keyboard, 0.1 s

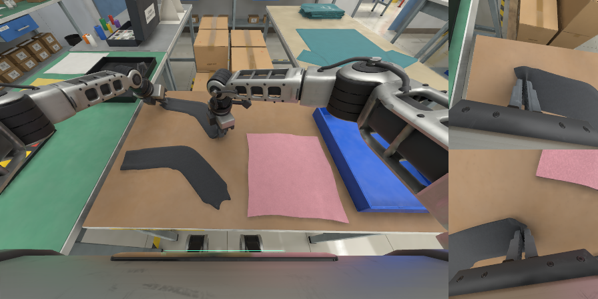R -15 433 382, -3 100 7, 43 7 -90, 7. L -274 430 569, 15 83 53, 98 -7 -17, 7. Base. Head 0 55. Camera 1247, 0 82 57, 100 0 0

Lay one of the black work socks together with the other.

R> x5 L> d1 x5
